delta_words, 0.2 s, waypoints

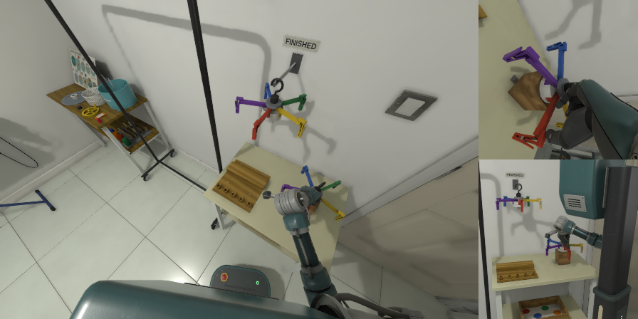R 281 638 243, 45 87 -22, 51 -4 86, 26, tips 13 17 125, 15 74 125, 6 43 74, -10 40 66, -22 39 60. Base. Camera 788, 0 80 60, 100 0 0

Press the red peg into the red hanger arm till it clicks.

R left 1 down 7 near 1 tipaway 1 close 16t522507499i500500500m500500500l500500500 B500500500
